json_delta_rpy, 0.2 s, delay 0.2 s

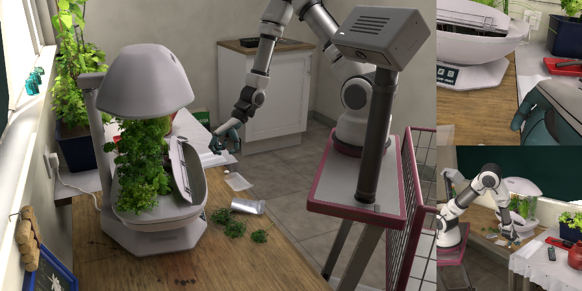R 697 -10 48, -21 38 -90, 87 48 0, 13, tips 17 27 105, 18 66 106, 6 43 73, -10 40 65. Camera 274 991 588, 37 -83 -42, -92 -40 -3

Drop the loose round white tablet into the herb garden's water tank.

{"arm": {"position": {"x": 0.0, "y": -0.6, "z": 0.2}, "grip": 0.19}}
